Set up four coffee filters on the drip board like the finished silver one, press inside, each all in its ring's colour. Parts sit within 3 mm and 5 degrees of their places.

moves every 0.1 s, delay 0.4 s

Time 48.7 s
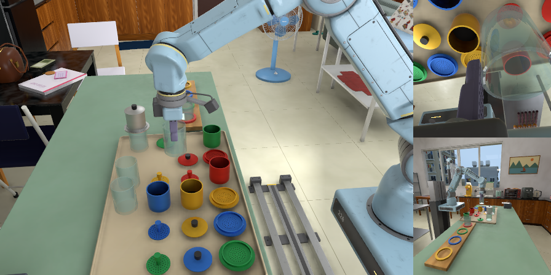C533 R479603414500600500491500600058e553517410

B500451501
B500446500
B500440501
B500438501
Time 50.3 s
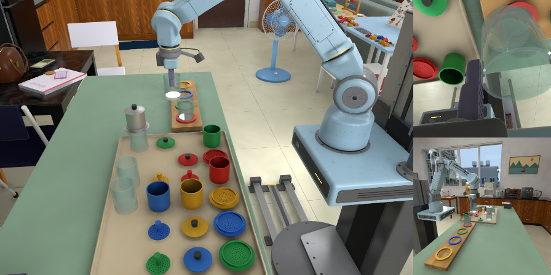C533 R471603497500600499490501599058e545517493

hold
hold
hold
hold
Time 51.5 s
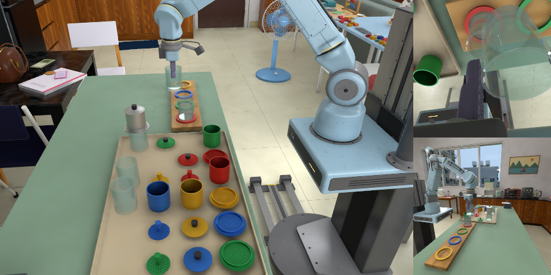C533 R471603512500600499489501599058e545517505

R505537514
R503539508
R502534504
R501526502
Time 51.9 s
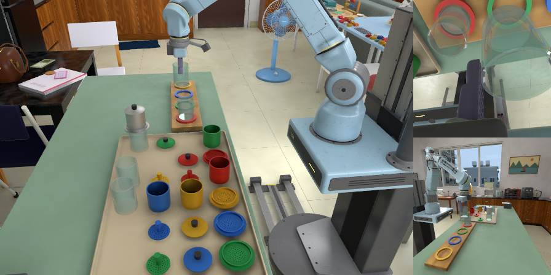C533 R476606525500600500491500600058e548516511

R500518500
R500508500
hold
R500500500
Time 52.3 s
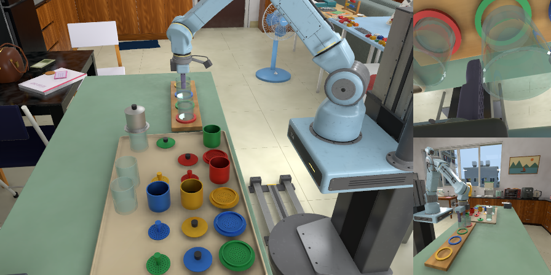C533 R477622528500600500490500600058e543522515

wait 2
R501503500499500500500
R502506500
R502509500
R501510500
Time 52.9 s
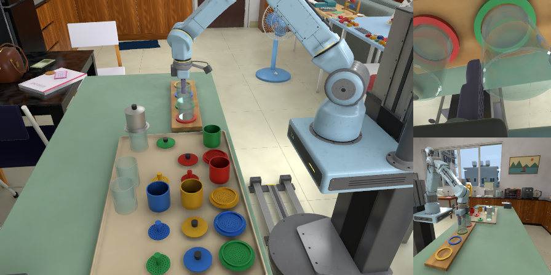C533 R477625528500600500491500600058e541524516

R500507500
hold
hold
R500501500500500500515
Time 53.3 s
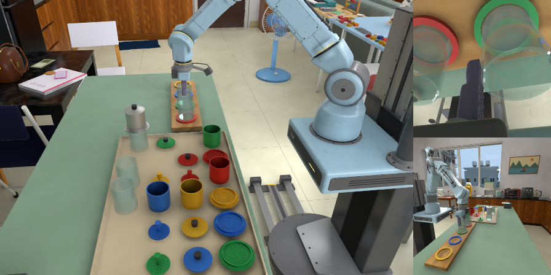C533 R478628528500600499491501600058e540525517

hold
hold
hold
hold
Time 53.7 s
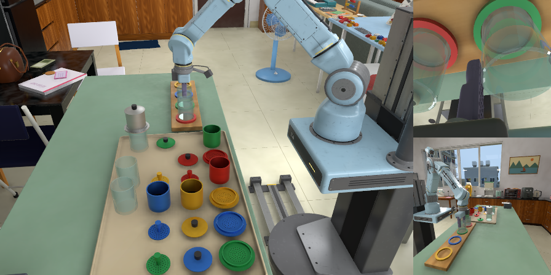C533 R478629528500600499491501600058e540526517

hold
R500494499
R500485498
R500473496
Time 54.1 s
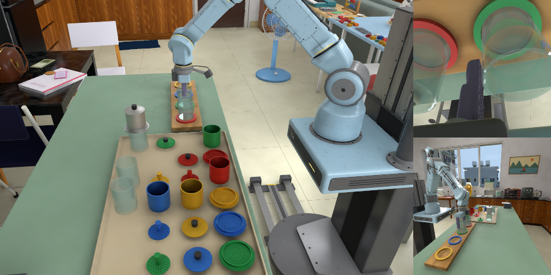C533 R478630528500600499491501600072e540526517

R499461492500499500500
R497457483500496500500
R494461471500494500500
R492471461500493500500
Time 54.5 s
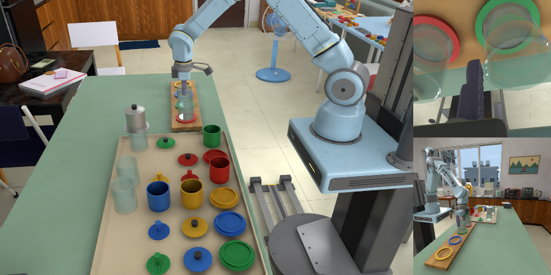C533 R478623527500600499491501600072e542523515

R491479454500491500500
R491486451500491500500
R491491449500490500500e496499483
R491495448500490500500
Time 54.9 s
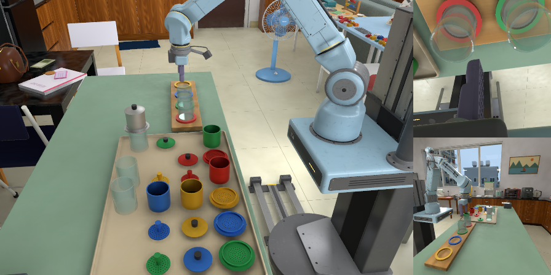C533 R476608518500600499484501599072e546517510

R490498450500490500500
R490501449499490499500
R490503448499490500500
R491504448500491500500
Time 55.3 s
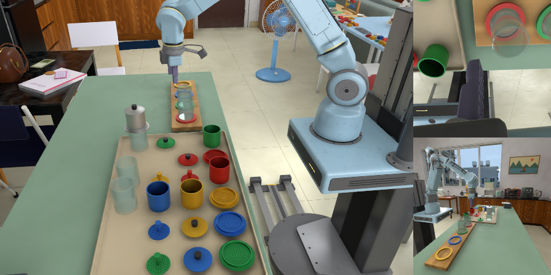C533 R473602496499600500470500595072e546514501

R491504448500491500500
R490506450500490500500
R490506449500490500500
R491507448500490500500
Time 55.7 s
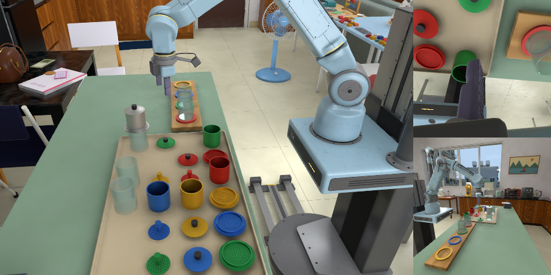C533 R468603471500600499454501589072e540517490

R490507448500490501500
R490508449500491501500
R491509450500491500500
R491510450500491500500
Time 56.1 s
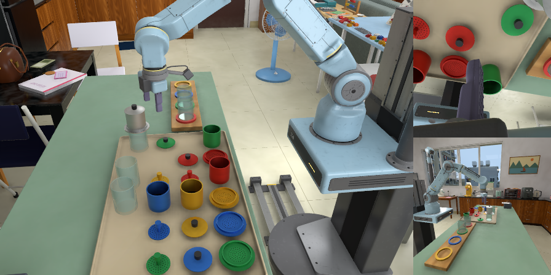C533 R465605451500600500443501582072e535522482

R490511449500490500500
R491513449500490500500
R491514451500491500500
R491517454500491501500
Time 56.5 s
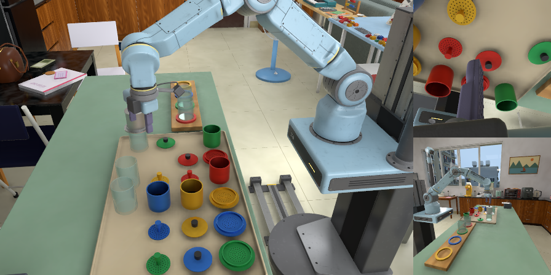C533 R460609426500600500431500572072e527532466

R492521458500492501500
R495520471500495500500
R497519484499497500500
R498514493
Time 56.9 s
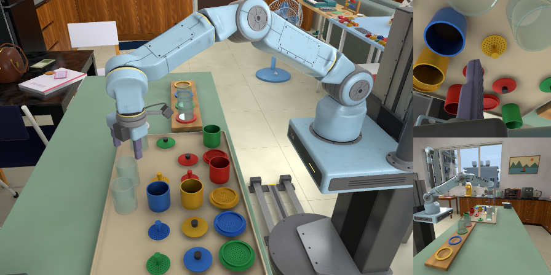C533 R457615407500600500422500562072e523543455

hold
R500501500500500500500
hold
hold
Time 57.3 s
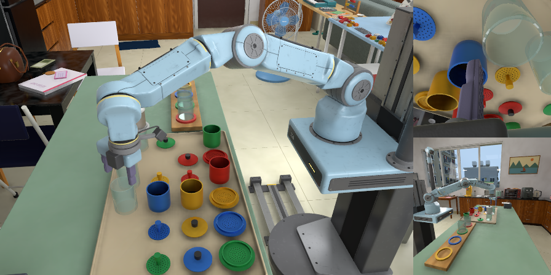C533 R455624395500600500417500556072e520557444

R500509500
R500518500
R500521500
R500517500e495508503
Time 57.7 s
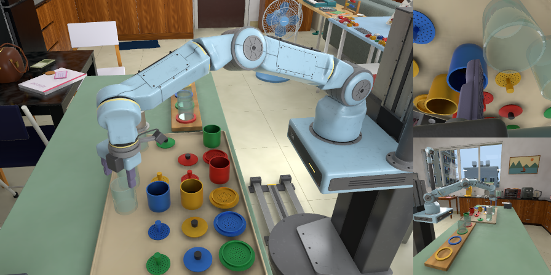C533 R455624395500600500417500556072e519557444

R500509500
hold
hold
hold
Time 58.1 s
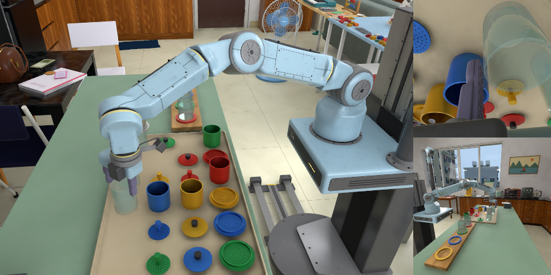C533 R455631395500600500417500556072e519559443

hold
hold
R500500500500500500460
R500500500500500500460
R500500500500500500460
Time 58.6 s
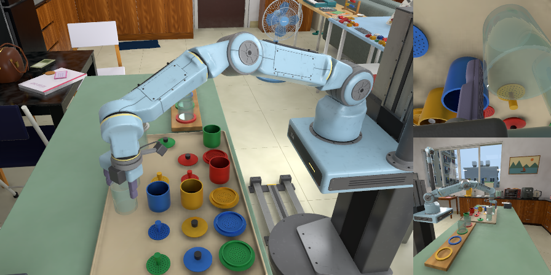C533 R455632395500600500417500556072e518560444

R500500500500500500460
R500500500500500500490
R500500500500500500490
R500495500500500500490
R500484500
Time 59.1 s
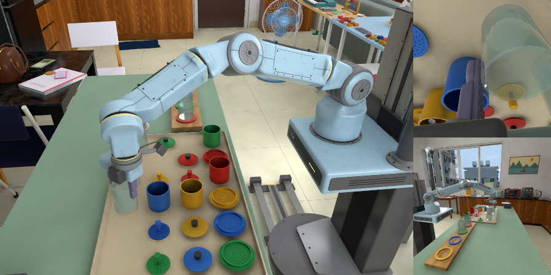C533 R455632395500600500417500556058e518560444

R501469502
R502456504500501500500
R504450510500502500500
R507450518500503500500
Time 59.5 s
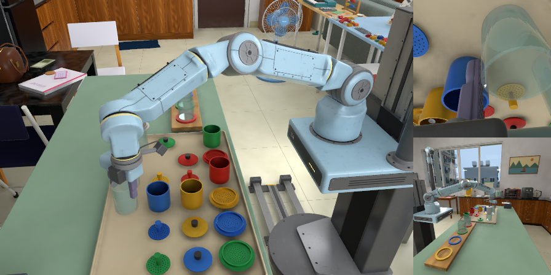C533 R455632395500600500417500556058e518560444

R512460529500505500500
R515475539500506500500
R517488546500507500500
R518495550501508500500
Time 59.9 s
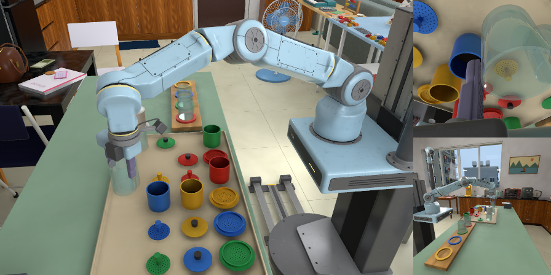C533 R456615397500600500418500558058e521551446

R519497553501509500500
R517498553500509499500
R515499553500508499500e517479534
R514499553500508500500
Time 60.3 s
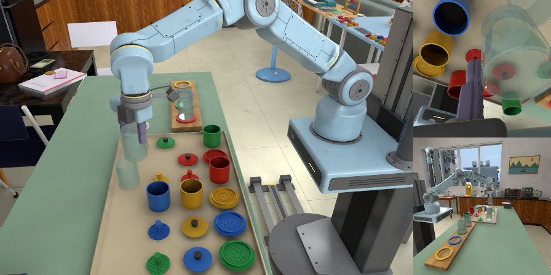C533 R463603416500600499425500566058e530529463

R514498555500509500500
R513498555501509500500
R511498554501508500500
R510498555500508500500
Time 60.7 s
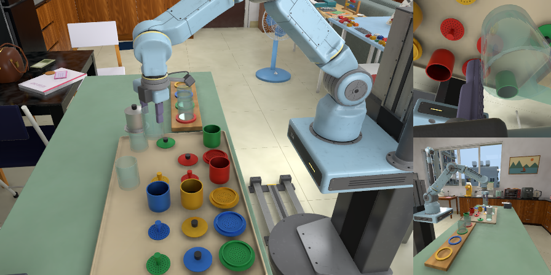C533 R469602437500600500433500574058e536521474

R508498556500509500500
R507498556500509500500
R507498554500508500500
R506499554501508500500
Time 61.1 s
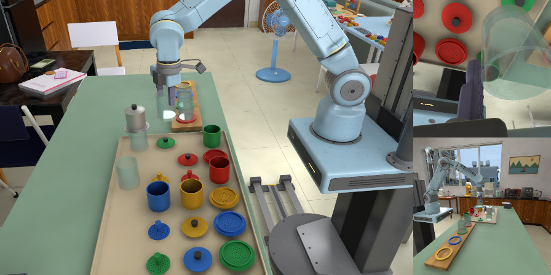C533 R475601463500600500445500583058e545513488

R504499556501509500500
R502499557500509499500
R501498556500509500500
R500498556500509500500e501506525
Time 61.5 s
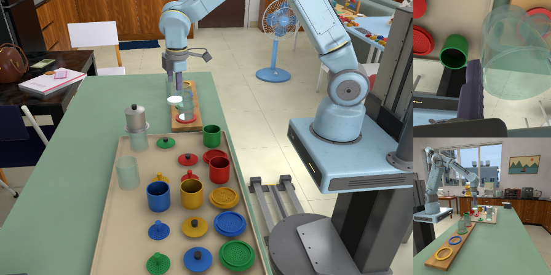C533 R478601485500600499455500589058e549511495

R500498557501509500500
R499499556501508500500
R497500554500508500500
R496502554500509500500
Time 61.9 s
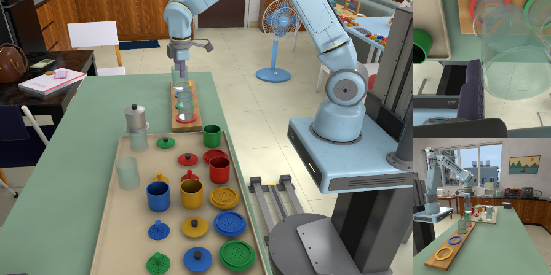C533 R478601509500600500467500594058e551512504

R496513548500508500500
R496529538500506500500
R497541527501504500500
R497546515501502501500
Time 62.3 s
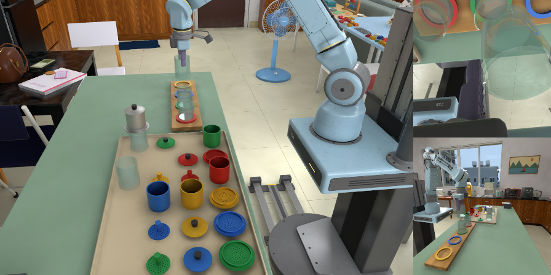C533 R477600537500600500481500598058e549518517

R499540506
R500530502500501500500
R500518500
hold
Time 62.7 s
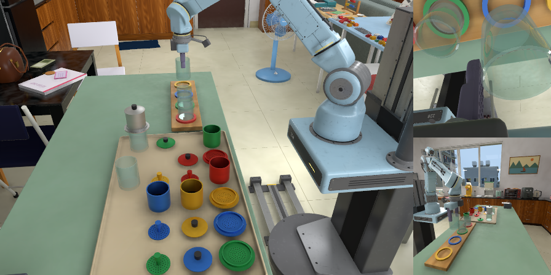C533 R476611551501600500489500599058e544525524

R500501500
hold
hold
R500502499
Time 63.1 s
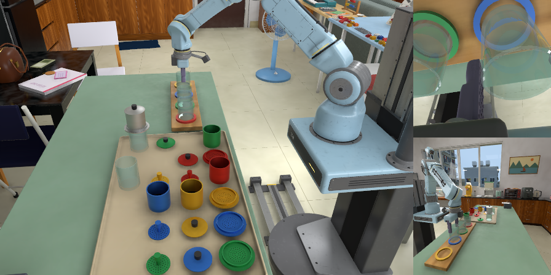C533 R475625553500600500490500600058e540531527

R500506499
R500510499
R500510500
R500506500
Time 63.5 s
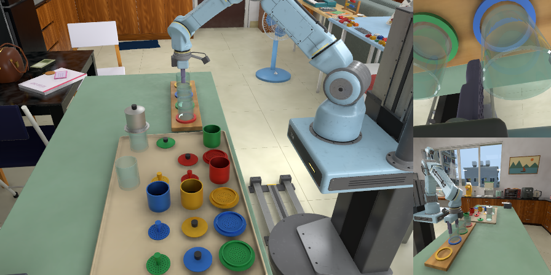C533 R475625553500600500490500600058e540532527

hold
hold
R500501499500500500515
hold
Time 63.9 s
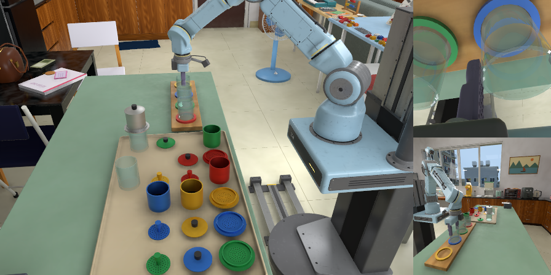C533 R475629553500600500490500600058e539533528

hold
hold
R500495500
R500485499
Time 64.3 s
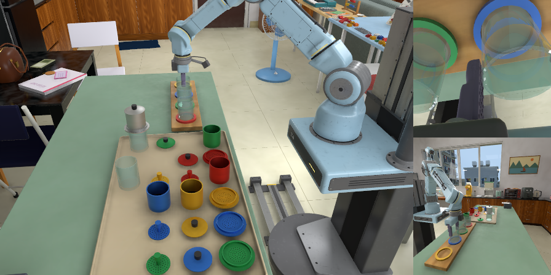C533 R475630553500600500490500600068e539533528

R500472496
R499460492
R496457483
R493459471
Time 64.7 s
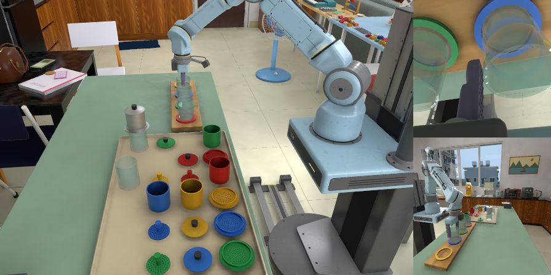C533 R475627553500600500490500600072e540532527

R491467461
R491474455e503486478
R490481452
R489485451
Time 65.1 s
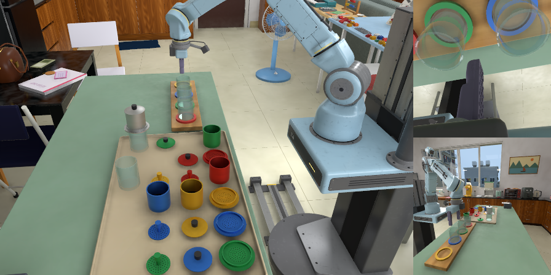C533 R474609545500600500490500600072e544524520

R489489450
R489493449
R488495448
R488496449
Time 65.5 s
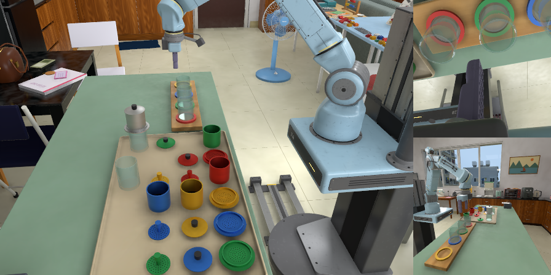C533 R470600524500600500490500600072e544518510

R489497449
R489499448
R488500447
R488501449
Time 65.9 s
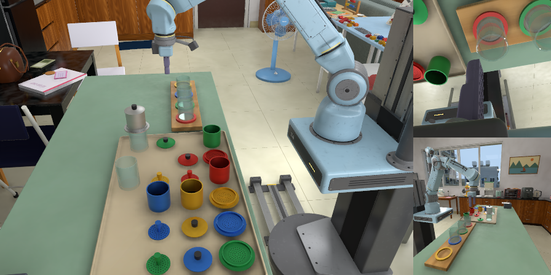C533 R465597502500600500490500600072e541518499

R488502448
R489503448
R489504448
R489506448
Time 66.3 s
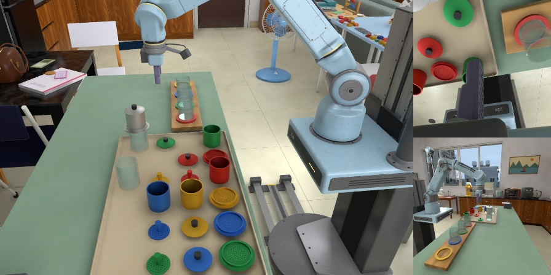C533 R461597482500600500490500600072e538519491

R489507449
R489508449e485521476
R488511449
R489515451
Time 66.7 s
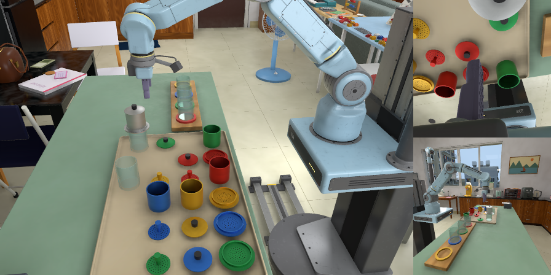C533 R456599456501600501490499600072e531526477

R490519452
R490524455
R491530462
R493535470
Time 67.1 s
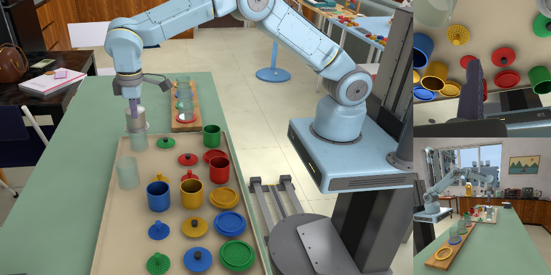C533 R451604433501600501490499600072e524536464

R496532482
R498525492
R499516497
hold
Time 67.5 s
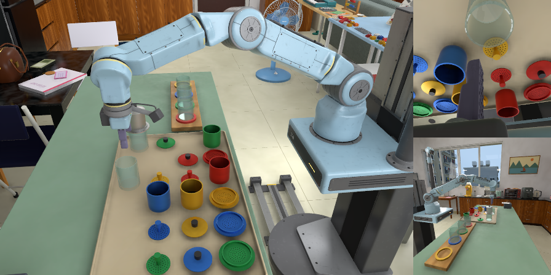C533 R447617417501600501490499600072e519551453

R500501500
hold
hold
R500509501
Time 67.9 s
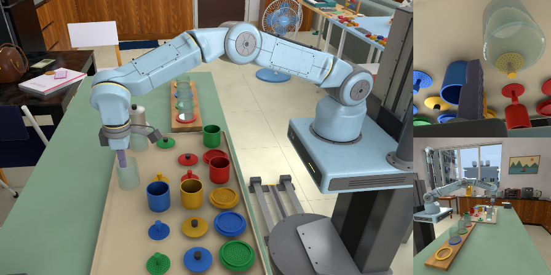C533 R447624414501600501490500600072e517555451

R500518501
R500521500
R500517500
R500509500
hold
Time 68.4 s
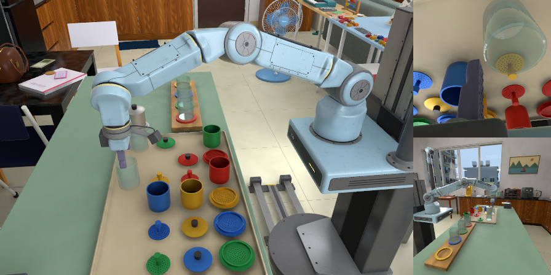C533 R447625414500600500490500600072e517555451

hold
hold
R500500500499499500460
R500500500499499500460
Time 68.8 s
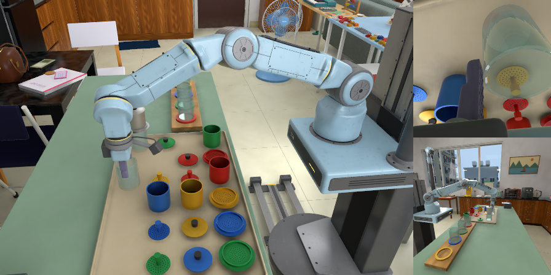C533 R447632414501600501490500600072e516558451

R500500500500500500460
R500500499500500500460
R500500499500500500490
R500501500500500500490
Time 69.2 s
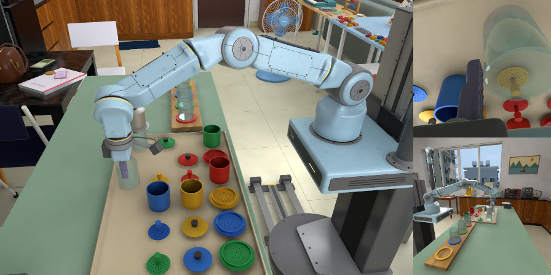C533 R447632415500600500489500599064e516558452

R501499501500500500490
R502491503
R505482506
R513475517
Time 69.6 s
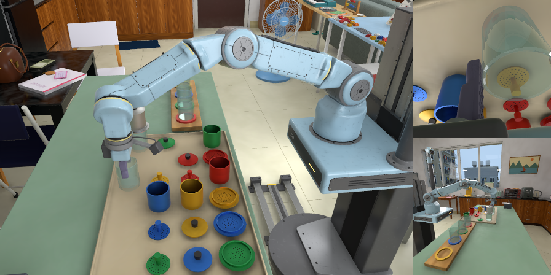C533 R447632414500600500490500599058e516558451

R521474529
R526475538
R528478541
R527481543
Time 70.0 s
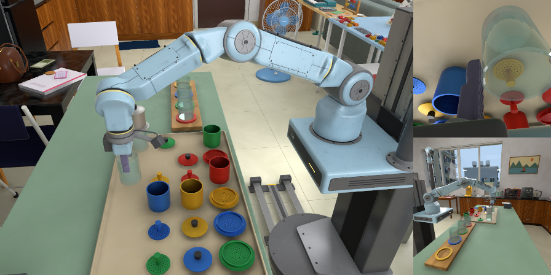C533 R450626418500600500490500599058e519550455

R526482545
R525483546
R524485546e523474529
R523485548e523476529
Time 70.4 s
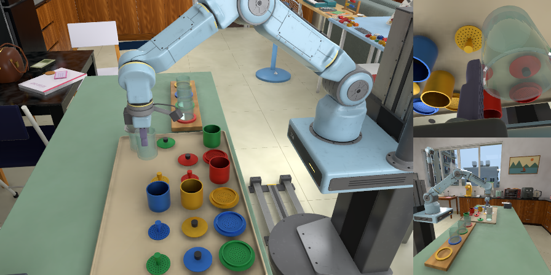C533 R460617433500600499490501599058e526535464

R520485549e523479526
R519485550e523481524
R517486551e522484523
R515487551501500500500e520487522
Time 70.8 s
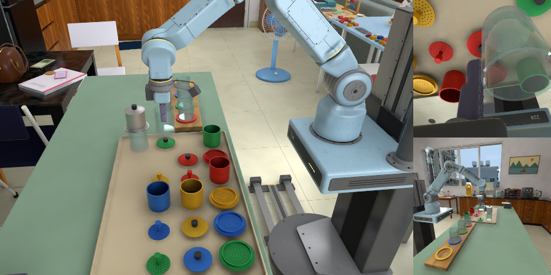C533 R470611454500600499490501599058e536521477

R513487550
R511487552
R510488552
R508489553
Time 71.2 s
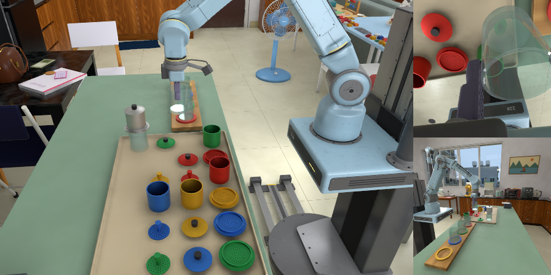C533 R478604476500600499490501599058e546512488

R506489554
R503490554
R501492555
R500494555
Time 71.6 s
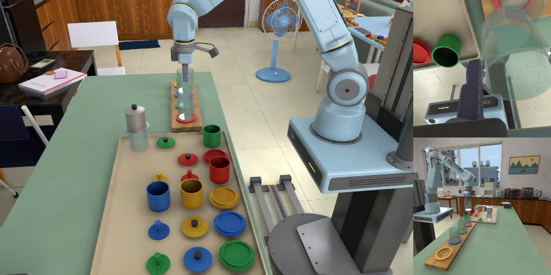C533 R483599498500600500490500599058e554508497

R498496554
R495499555
R493502555
R492505554
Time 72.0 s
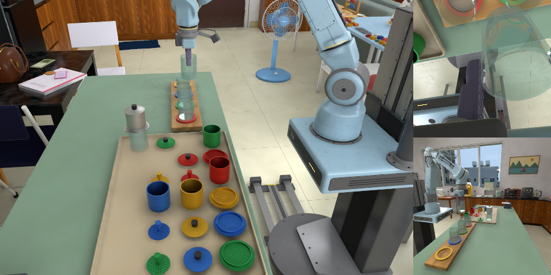C533 R483595525500600500490500599058e556510508

R491509553
R489516551
R488522548
R488531542e484536529
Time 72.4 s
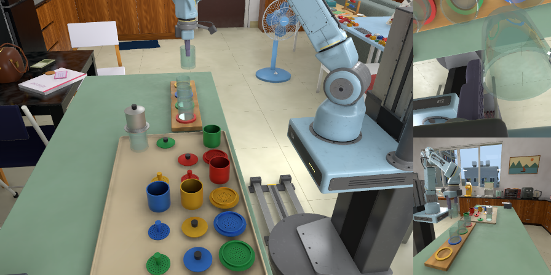C533 R481595546500600500490500599058e553515516

R490538534
R492542525
R494542515
R497533507
